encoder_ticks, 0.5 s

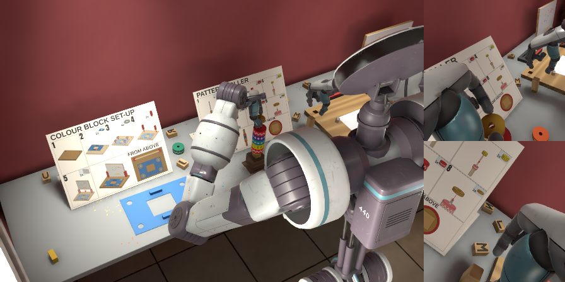R joints 64 66 -79 103 49 -43 41, 664 -359 133, 0 0 -100, 98 18 0, 28, tips 21 24 153, 22 91 155, 9 55 93. L joints 35 24 -31 116 49 -82 28, 570 -27 255, -20 -36 -91, -88 48 0, 20, tips 24 -29 134, 25 -84 136, 9 -55 79. Torso joints 568. Base. Camera -611 717 1467, 65 -30 -70, -40 -92 2
2773,2798,1154,3217,2602,1557,2509,28,21,24,153,22,91,155,9,55,93,2450,2316,1695,3372,2605,1119,2363,20,24,-29,134,25,-84,136,9,-55,79,568,0,0,2048

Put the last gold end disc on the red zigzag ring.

2773,2798,1154,3217,2603,1558,2509,28,22,24,153,22,91,155,9,55,93,2442,2315,1692,3362,2607,1131,2352,5,24,-35,132,27,-76,133,9,-55,79,569,0,0,2048
